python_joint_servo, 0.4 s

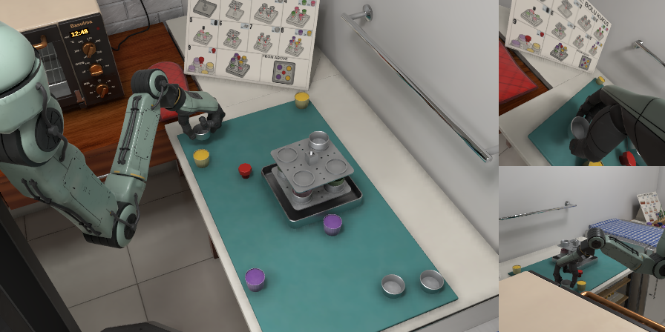R joints -68 11 110 -24 -92 35, 341 470 862, 0 0 -100, 90 45 0, 39, tips 20 26 148, 31 85 150, 8 84 149, -13 48 76. Torso joints 623. Camera 385 -657 1866, 5 69 -72, 99 -13 -6
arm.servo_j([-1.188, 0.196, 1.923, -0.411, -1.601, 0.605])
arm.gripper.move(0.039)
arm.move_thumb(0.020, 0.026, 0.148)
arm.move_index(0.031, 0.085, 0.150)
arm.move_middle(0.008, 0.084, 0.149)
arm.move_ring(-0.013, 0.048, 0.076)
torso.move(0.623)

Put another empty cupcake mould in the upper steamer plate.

arm.servo_j([-0.973, 0.196, 2.069, -0.236, -1.661, 0.309])
arm.gripper.move(0.024)
arm.move_thumb(0.021, 0.044, 0.144)
arm.move_index(0.030, 0.075, 0.148)
arm.move_middle(0.007, 0.075, 0.147)
arm.move_ring(-0.013, 0.050, 0.071)
